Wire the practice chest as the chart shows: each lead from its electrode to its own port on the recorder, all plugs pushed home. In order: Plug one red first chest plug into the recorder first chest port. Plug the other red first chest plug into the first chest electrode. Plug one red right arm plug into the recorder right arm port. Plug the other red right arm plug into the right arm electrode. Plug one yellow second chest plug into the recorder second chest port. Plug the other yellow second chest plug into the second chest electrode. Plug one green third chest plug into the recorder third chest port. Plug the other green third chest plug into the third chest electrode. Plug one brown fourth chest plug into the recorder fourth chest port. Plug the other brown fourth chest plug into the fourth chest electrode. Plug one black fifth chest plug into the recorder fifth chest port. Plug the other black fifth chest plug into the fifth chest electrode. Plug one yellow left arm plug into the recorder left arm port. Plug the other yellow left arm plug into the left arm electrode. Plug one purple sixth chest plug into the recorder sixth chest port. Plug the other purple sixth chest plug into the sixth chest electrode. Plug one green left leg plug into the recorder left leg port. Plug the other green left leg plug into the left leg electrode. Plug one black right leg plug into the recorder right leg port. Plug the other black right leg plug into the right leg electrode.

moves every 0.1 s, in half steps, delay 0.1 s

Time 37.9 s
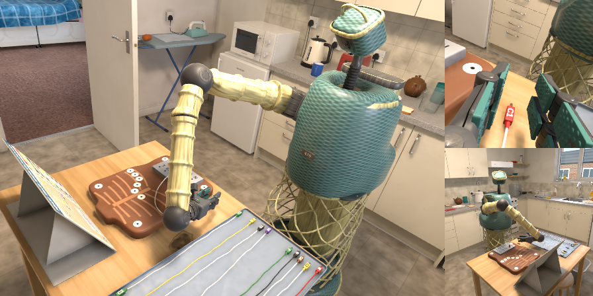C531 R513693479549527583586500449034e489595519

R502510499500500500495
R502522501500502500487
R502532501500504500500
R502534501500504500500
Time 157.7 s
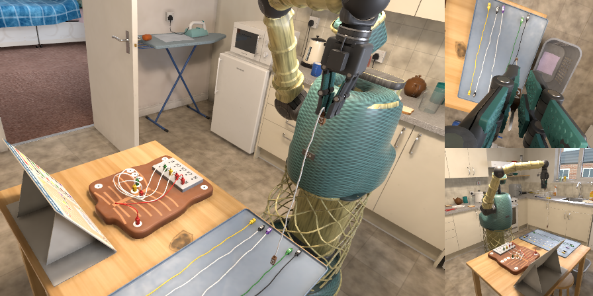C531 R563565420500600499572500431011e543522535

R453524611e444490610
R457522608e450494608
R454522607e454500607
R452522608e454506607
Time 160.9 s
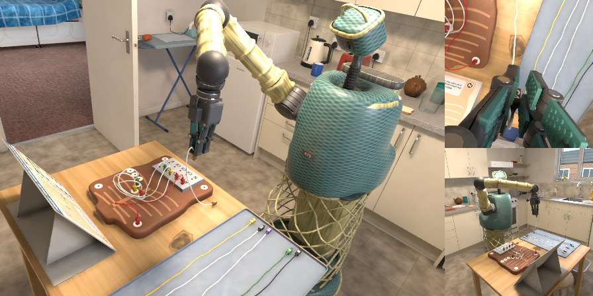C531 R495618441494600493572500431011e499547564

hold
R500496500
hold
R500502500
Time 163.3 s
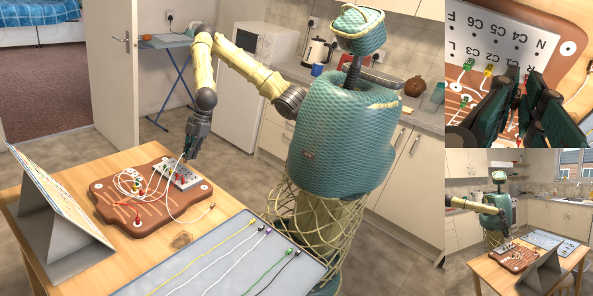C531 R488672516481596479573499431011e492585644

R500514515
hold
hold
hold
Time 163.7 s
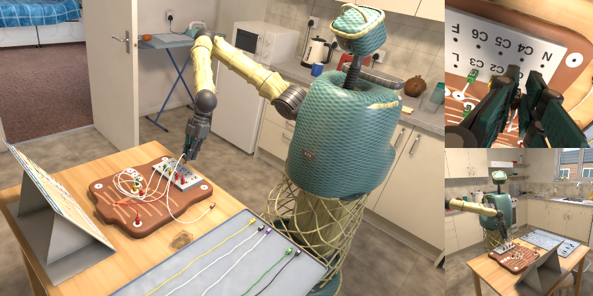C531 R488674518481596480573500431011e493587646

R503512503
R506526507498500501500
R509540508
R511548509
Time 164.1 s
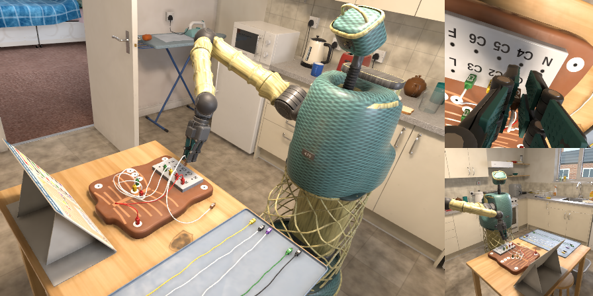C531 R489679519480596479573500431011e492590646

R508544506
R505534503
R502528501
R502526501e493510492
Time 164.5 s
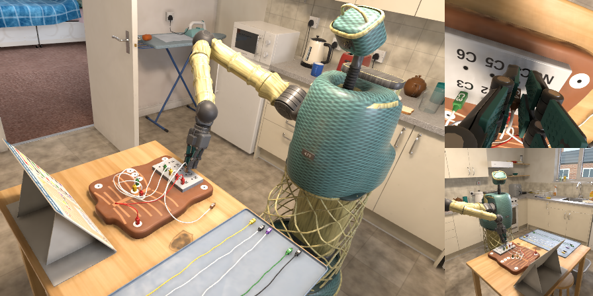C531 R490687520480596479573500431011e491592645

R502524499e493512496
R502526499
R500532500
R500528500
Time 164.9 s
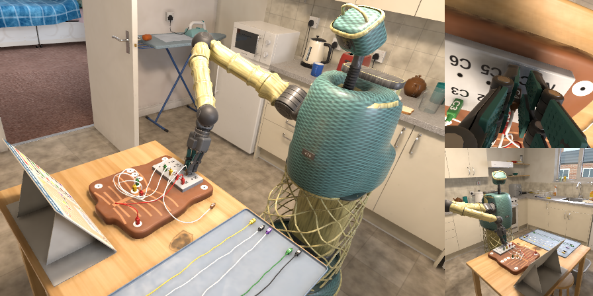C531 R490690520478595477573500431011e490594645

R500524500
R500514500
R500506500
R500500500
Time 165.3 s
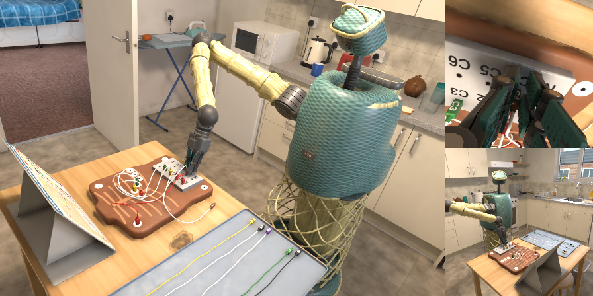C531 R490691520479595478573500431011e490594645

hold
R500500500
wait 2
R501500502502502499510
R501500502502502499508
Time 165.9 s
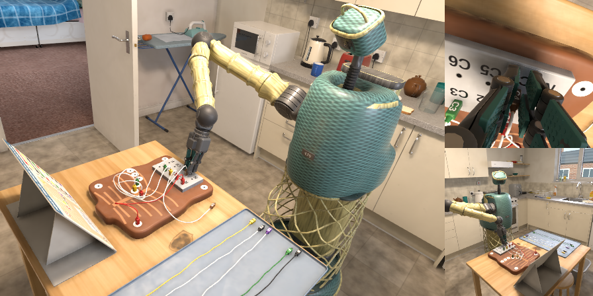C531 R490690520480596478573500431011e490593644

hold
hold
R501494498
R502484499
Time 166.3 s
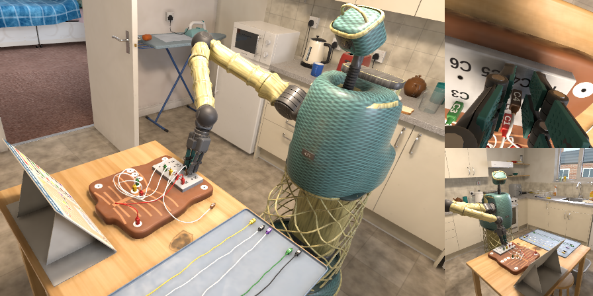C531 R490691520480596479572500431019e490592644

R504468501501498498500
R506452498507498494500
R507444494513496488500e503464482
R507442488520494482500e498448459
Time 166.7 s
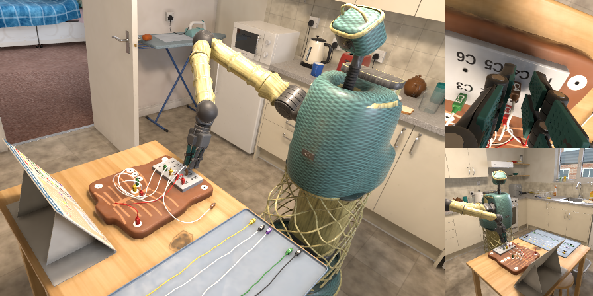C531 R491681520485597483573500432019e491588644

R508446485525494478500e494438437
R509450481529494477500e490438424
R514462475530492475503
R516478468530492475503
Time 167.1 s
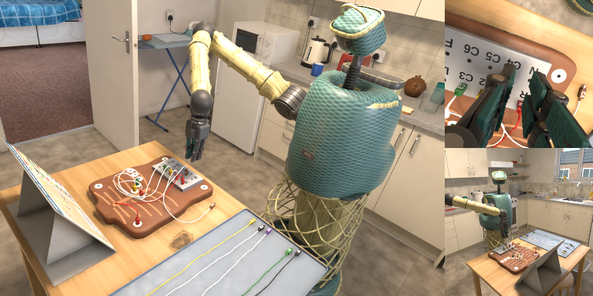C531 R493671517499600500576500435020e490575629

R518496461528492475500
R521508458529492477500e475478384
R521514458531494477500e476488380
R521516458531494477500e479496377
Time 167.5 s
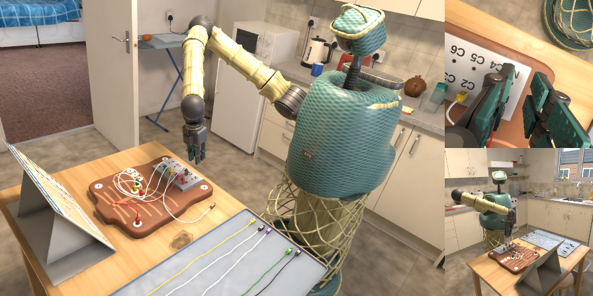C531 R497671508519595525580500440022e485569604

R523518456529492479504e481504378
R523518456529492479500e484510380
R523518456529494479504e488518381
R523518456530494481500e493524381
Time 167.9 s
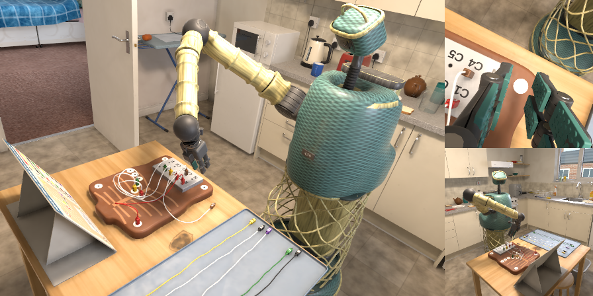C531 R501675500530584544583500444028e482571578

R521518457532492480500e496530385
R521520457532492480500e500536384
R523522456532492480504e503542387
R523522456530492481500e506548392
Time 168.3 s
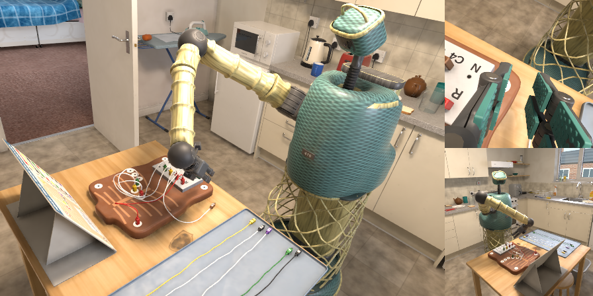C531 R506679490538567564586500449031e482579552

R523524456532494482500e516544389
R522528460533494484500e529534383
R520534469531494485500e535530390
R516544483527496486500e534532403
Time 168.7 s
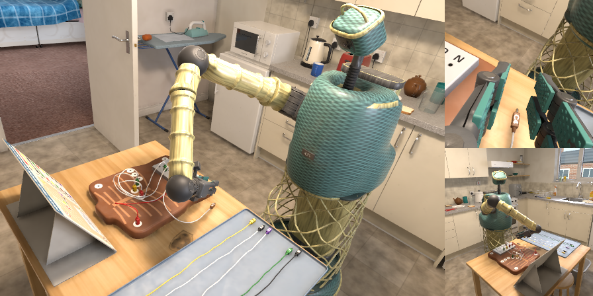C531 R511684481542544580588500453032e487587528

R509544495521498488500e528530425
R504536501514500492500e520524448
R503522503507500496500e513512471
Re507502488
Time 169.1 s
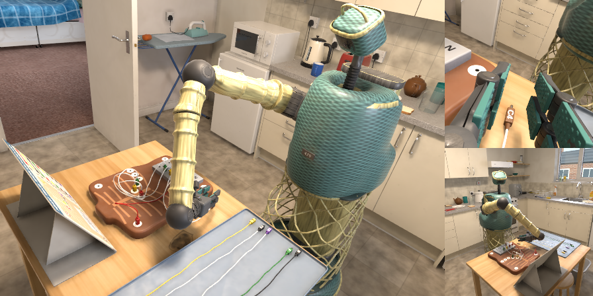C531 R513693480544528585589500454032e492592516

hold
R500500500
hold
R502506499501500502496
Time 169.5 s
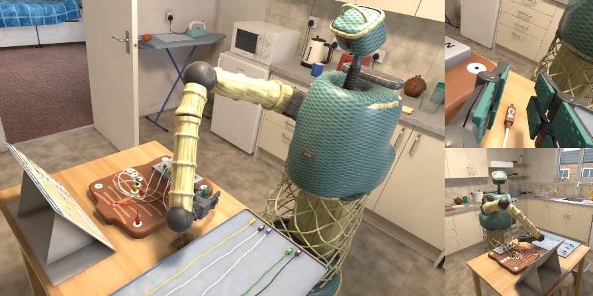C531 R513693480544528585589500454032e492592515

R504514499e507502488
R504524499500502500489e508508483
R504534499
R504536501500502500500
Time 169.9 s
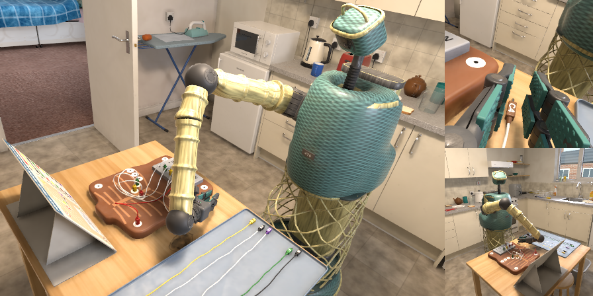C531 R513698480545528585588500453021e493594513

R502530501
R502522501
R502516501
R501510502
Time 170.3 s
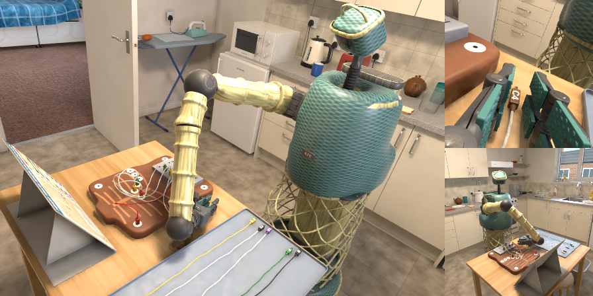C531 R514704480545528585588500453021e493598511

hold
R501504502500500500490
R501504502500500500490
R501504502498500501490
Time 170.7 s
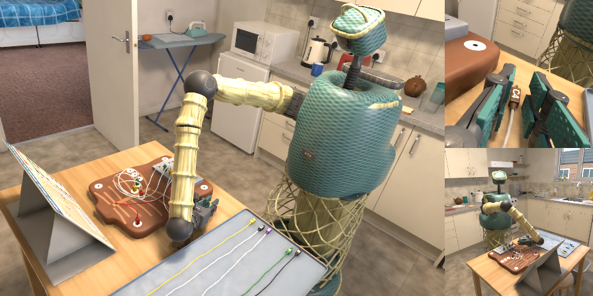C531 R514704480545527585588500453012e493598511

R501504502498500501494
R501504502500500500494
R500504500500500500494
hold
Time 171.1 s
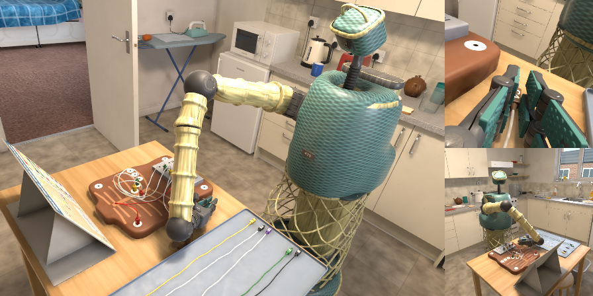C531 R514704480545527585588500453011e493598511

hold
R502494501497502503500
R501482502495502504500
R497456503489502505500
R491436505484502509500e497430547
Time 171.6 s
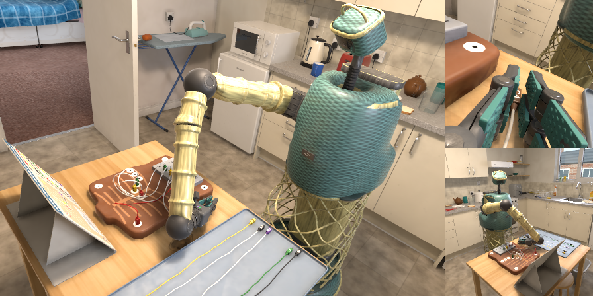C531 R514701480546530584588500452011e493593514

R486418508479504512500e497412568
R479408512475506514500e501400581
R473402514471506517500e506394592
R471400517470506519500e511398601
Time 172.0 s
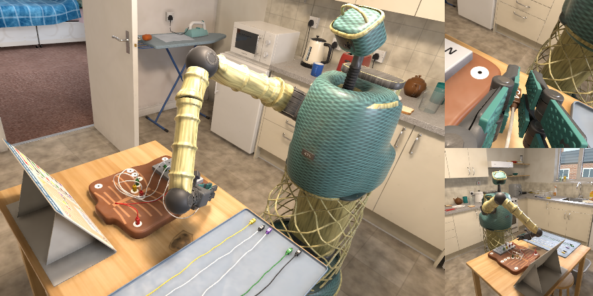C531 R509680483544551574586500449011e493572531

R470404517470506519500e516408604
R464412519470506519500e517420603
R452432520470506519500e513438600
R440454524470506519500e506456598
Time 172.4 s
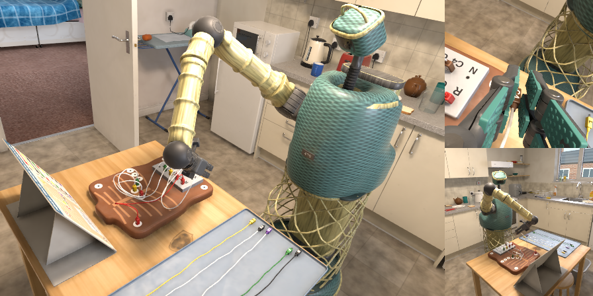C531 R502663486539570560584500445011e496554553

R425474528473506520500e499472596
R417488530473506520500
R415496531471506521500
R415496531469506523500
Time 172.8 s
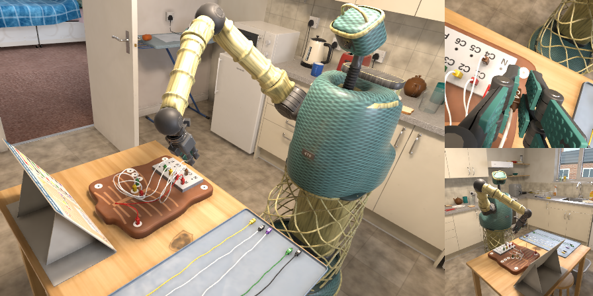C531 R486658493530586541581500441011e495550573

R414496533471506523500e499500596
R415498531471506523500e498508592
R415502531472506525500e501510589
R415502531472506525500e502512587
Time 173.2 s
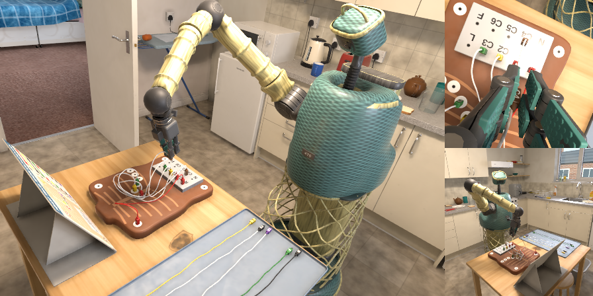C531 R467658499516597519578500438011e495552593

R423510529472506525500e501516581
R431524526474506524500e498520573
R442544523476506524500e498524563
R452558520476506524500e495528556
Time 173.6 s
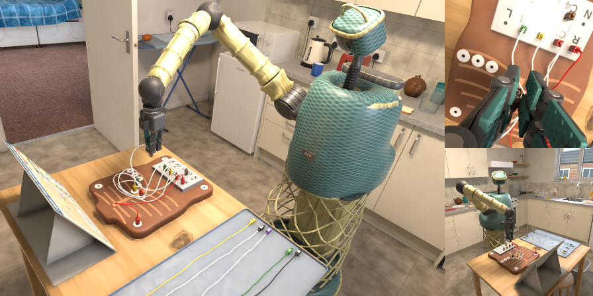C531 R449663506497600497575500434011e494556609

R459566518476506524500
R469566515479504521500
R479552512484504515500
R487534506488502510500
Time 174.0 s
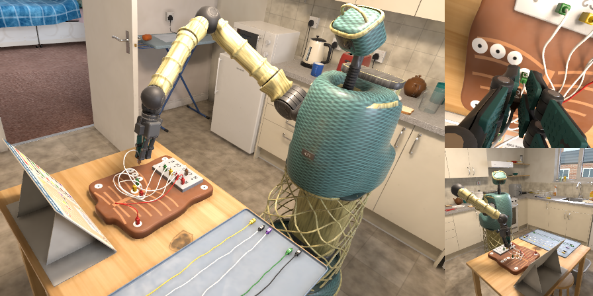C531 R442675509484597483573500432011e493561616

R495516504495502506500
hold
hold
hold
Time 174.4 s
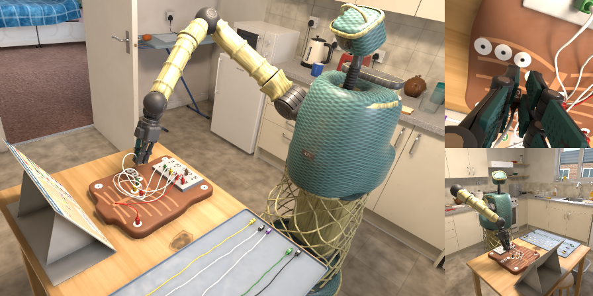C531 R441678510480596480572500431011e493561617

hold
hold
R504512501
R506526505e492512502
R509540508
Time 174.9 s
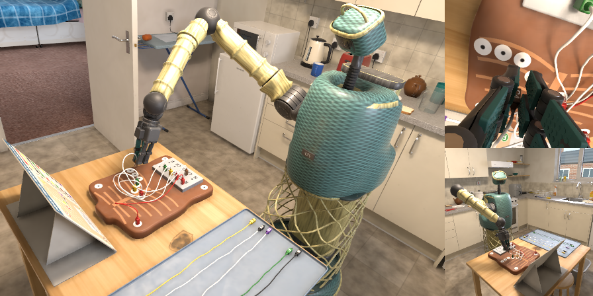C531 R441681511480596480572500431011e492562616

R511548509
R510544505
R505534503
R502528501
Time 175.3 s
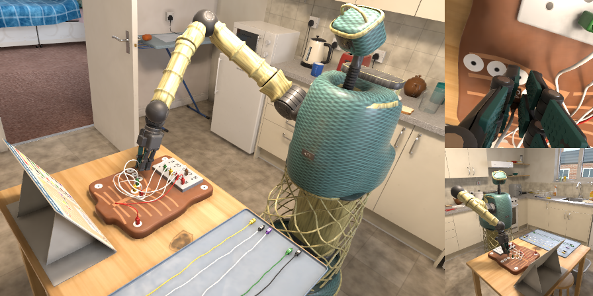C531 R443689512480596480572500431011e490564614

R500526500e491514496
R502524499e491514496
R500528500e490510488
R500534500
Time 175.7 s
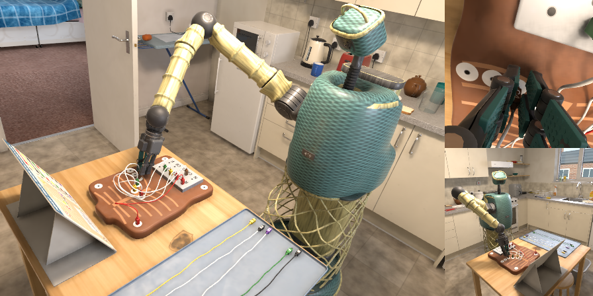C531 R443693512479595479572500431011e489565613

R501536502
R501524502
R501516502
R501508502
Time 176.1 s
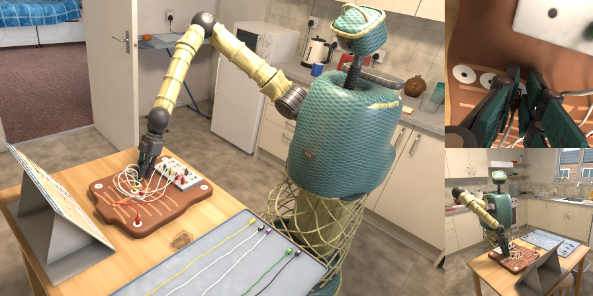C531 R443695512479595478572500431011e489565612

R501502502
R500500500
hold
hold
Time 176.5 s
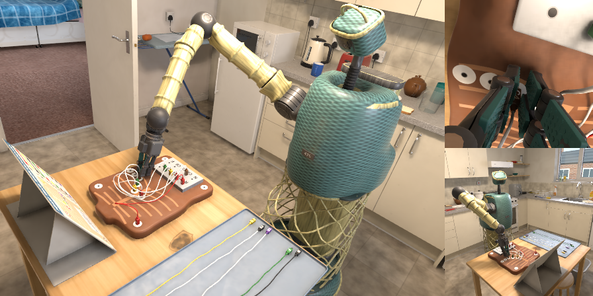C531 R443695512480596479572500431011e489565612

R501502502502500499510
R501502502502500499508
hold
hold
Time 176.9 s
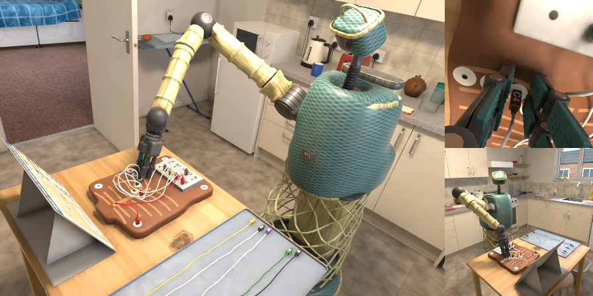C531 R443695512480596480572500431019e489565612

R501492498
R502482499
R504464501501500498500e510494520
R510442499505500494500e515488525
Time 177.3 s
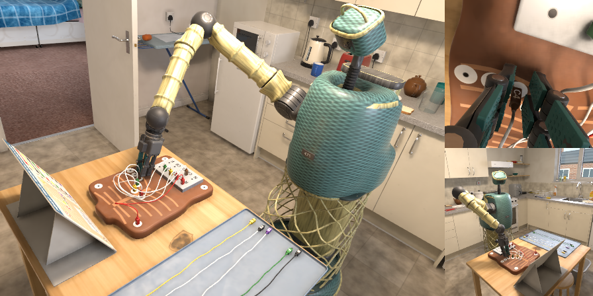C531 R443692512480596480572500431019e490564614

R517422495510500491500e518478513
R524412489514502485500e517470495
R538422479520502482503e513466471
R556444471523502479500e508468448
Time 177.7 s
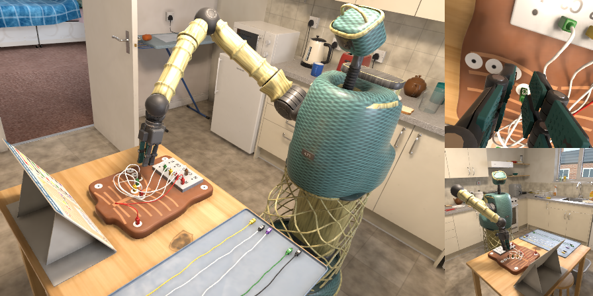C531 R447676511488599488571500430020e494559613

R572470462522504477503e503472430
R585492455522504477500e497478418
R592504452522504477504e493484410
R596510449522504477500e492492407
